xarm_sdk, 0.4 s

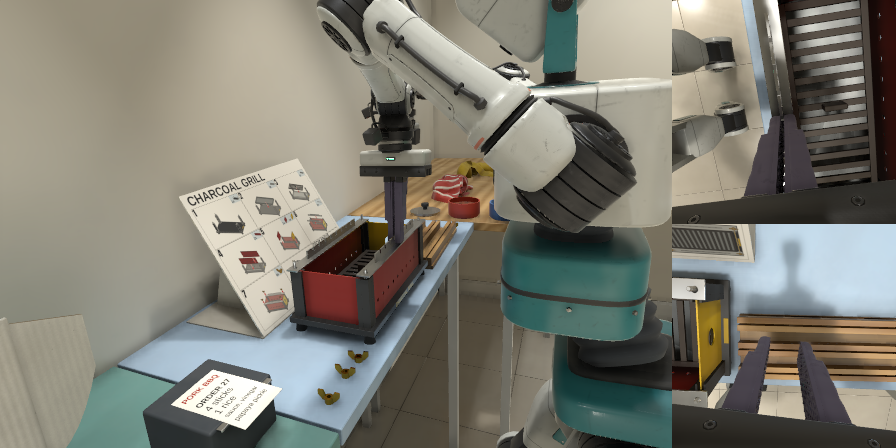R 425 -294 1020, 7 -1 -100, -9 -100 0, 30. L 344 -31 995, 0 10 -99, 100 0 0, 3. Base. Camera 58 763 1279, 45 -85 -29, -89 -44 -8
right.set_servo_cartesian([425.1, -293.6, 1020.0, 179.9, -3.9, -5.4])
right.set_gripper_position(202)
left.set_servo_cartesian([344.2, -31.4, 995.1, -179.9, -5.9, 89.9])
left.set_gripper_position(18)
base.move(0.0, 0.0, 0.0)

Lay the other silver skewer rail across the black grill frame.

right.set_servo_cartesian([425.0, -293.6, 1020.2, 179.9, -3.9, -5.4])
left.set_servo_cartesian([344.2, -31.7, 988.5, -179.9, -5.9, 89.8])
left.set_gripper_position(131)
base.move(0.0, 0.1, 0.0)
